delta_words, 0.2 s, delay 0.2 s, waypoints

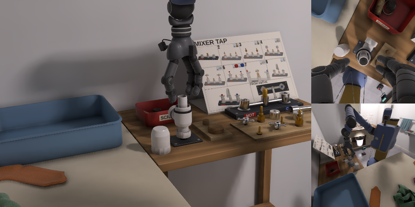R 68 349 1183, -1 100 0, 68 1 74, 74, tips 0 -49 176, 15 48 178, -15 48 178. Base. Camera 513, -1 31 95, 100 5 0

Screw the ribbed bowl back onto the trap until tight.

R left 27 up 33 near 28 ccw 18 open 2t500499500i500501500m500501500 B500500500
